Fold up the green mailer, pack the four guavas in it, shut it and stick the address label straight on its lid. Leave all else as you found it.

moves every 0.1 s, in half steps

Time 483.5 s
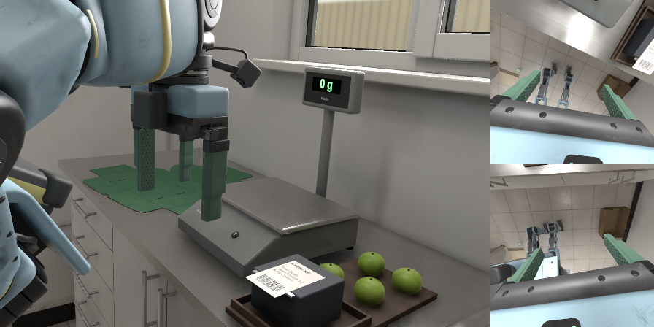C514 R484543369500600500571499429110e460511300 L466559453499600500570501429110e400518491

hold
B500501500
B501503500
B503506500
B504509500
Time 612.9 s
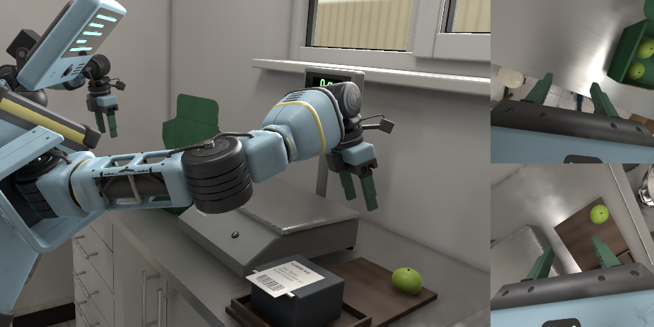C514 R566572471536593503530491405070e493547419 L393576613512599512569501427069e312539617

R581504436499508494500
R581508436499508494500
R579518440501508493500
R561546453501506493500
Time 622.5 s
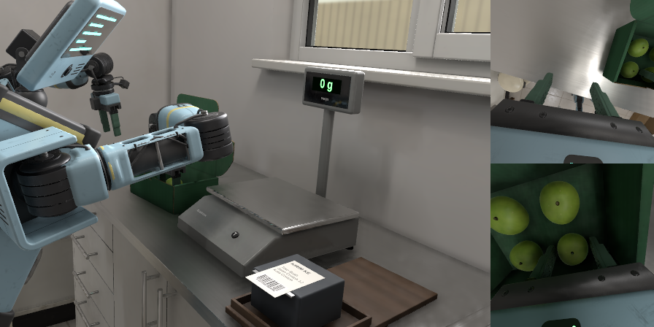C514 R450608566510599507569498428069e483548495 L398574612515598512563500422069e315538617

R497442495 L575472490506530490500
R498418492500498500500 L578470491506532490500
R503402489502494499500 L579470490506532490500e554480498
R521402484505486497500 L579472497506532490500e553482496
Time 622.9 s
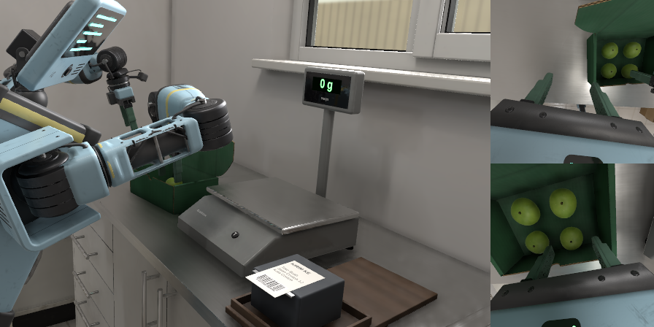C514 R450591565510599507570498429070e483540492 L415567609525596510543499410069e327534617

R538412479510476497500 L582474507503532489500e555490497
R552430474511470496500 L582484528504528491500
R559442474512468493500 L578492546504524491500
R562448475512466493500 L562496546503518494500
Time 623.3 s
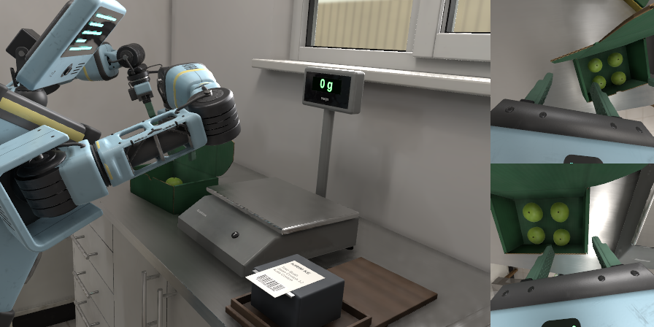C514 R460575559512598517584500445070e487534480 L433564614533594506522499402069e340533616

R562452475512466493500e524496436 L541498537503512496500
R564454478513466495500e521500443 L521500521
R568456490513466495500e518506454 L506500506
R573468516513468495500e510510481
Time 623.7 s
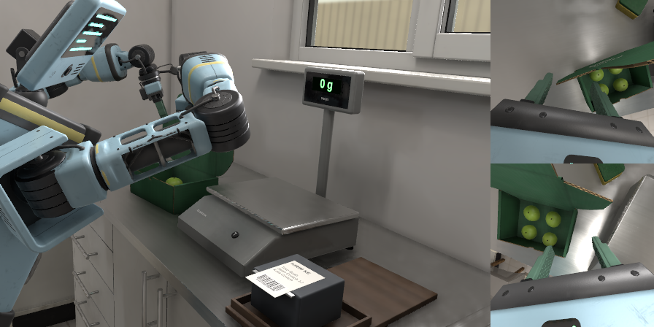C514 R474564555509595529595500469070e492535468 L439563619535594505516499401069e345534615

R574482539510472494500
R563492547507478496500
R544496542505484497500
R523500524 L500500500
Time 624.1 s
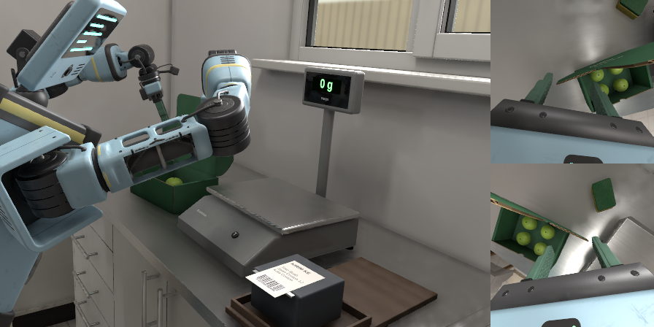C514 R488561564505594535599499486070e492538471 L439564619535594505516500401069e345535615

R507500508
hold
hold
hold
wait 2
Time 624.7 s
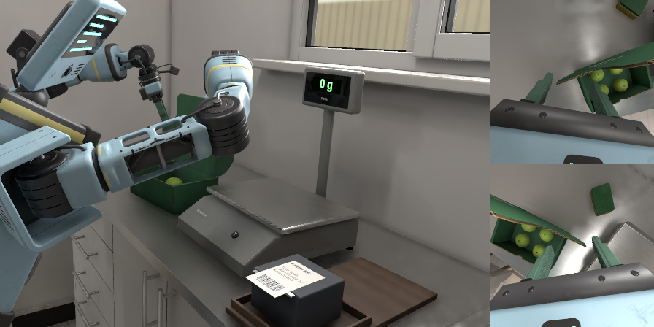C514 R488561564506593535599499487070e492538472 L439563619535594505516500401069e345535615

hold
L498500501
hold
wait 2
R501516511498500501500 L508514502498500501500
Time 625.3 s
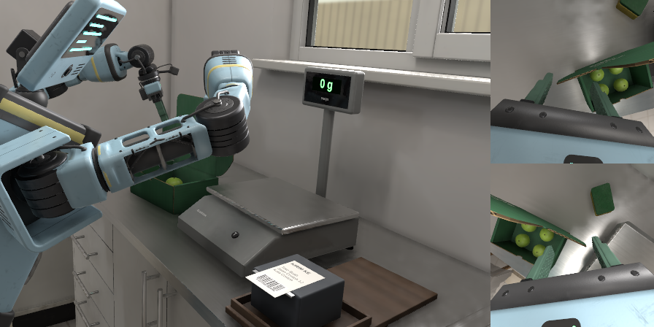C514 R488561564506593535599499487070e492538472 L439563619535594505516500401069e345535615

R504532520497500502500 L515528506497500502500
R504542523 L517540506
R504538519 L515538506e508510502
R500522509 L507524501
